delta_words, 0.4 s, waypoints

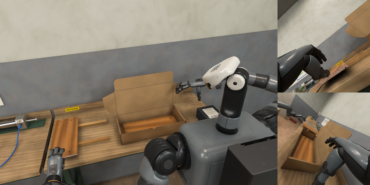R 273 632 1026, -37 93 4, -92 -37 10, 96, tips 16 -29 114, 31 122 113, 6 123 115, -20 123 111. L -434 760 701, -18 44 88, 8 90 -43, 31, tips 17 -23 124, 26 -71 125, 6 -71 124, -15 -72 121. Base. Camera 1688, -3 50 87, 100 5 0

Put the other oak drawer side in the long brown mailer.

R right 0t500500500i500499500m500500500r500500500 L left 13 down 31 away 17 tipaway 4 ccw 3 open 1t500500500i500500500m500500500r500500500 B500500500
